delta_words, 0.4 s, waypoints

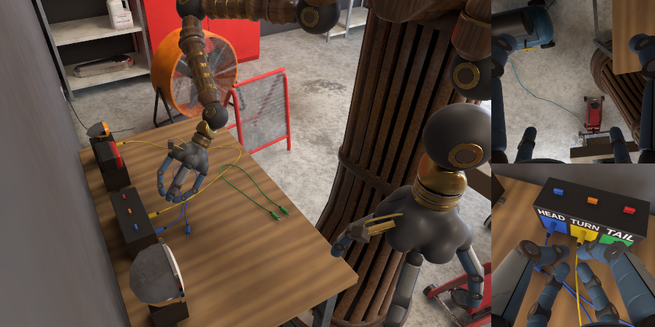R -245 799 826, -51 67 -54, -20 53 83, 21, tips 0 -21 179, 21 0 179, 0 20 179, -20 0 179. L 257 543 366, 1 100 0, -89 0 45, 195, tips 0 110 179, 110 0 179, 0 -110 179, -110 0 179. Camera 898, -1 63 77, 100 1 0

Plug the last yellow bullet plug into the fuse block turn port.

R right 10 up 1 away 10 tipaway 1 ccw 18 open 1t500500500i499500500m500500500r500500500 L right 0 tipaway 0
